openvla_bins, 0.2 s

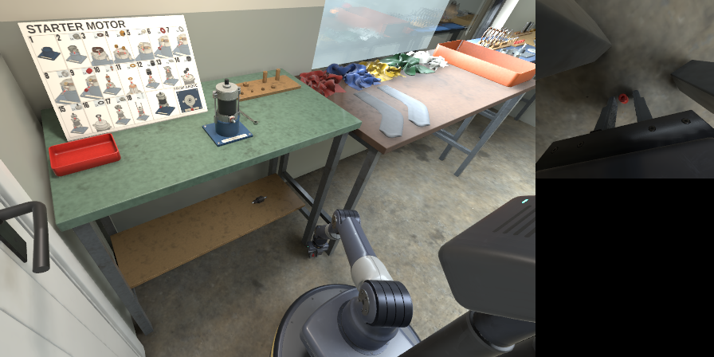R 259 436 1529, -9 72 69, 97 -8 22, 30. Base. Camera 1353, 9 -72 -69

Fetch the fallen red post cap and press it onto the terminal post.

128 127 126 128 126 126 70 128 128 128
